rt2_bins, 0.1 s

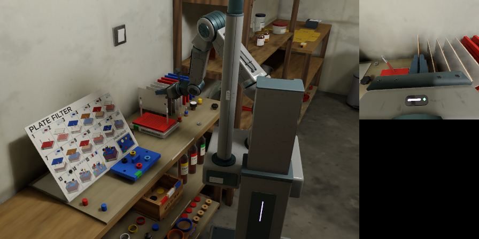R 380 535 153, 26 90 -34, 96 -28 0, 3. Base. Camera -1087 77 833, 85 20 -48, 23 -97 0

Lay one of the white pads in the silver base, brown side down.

0 127 126 143 129 130 128 255 128 128 128
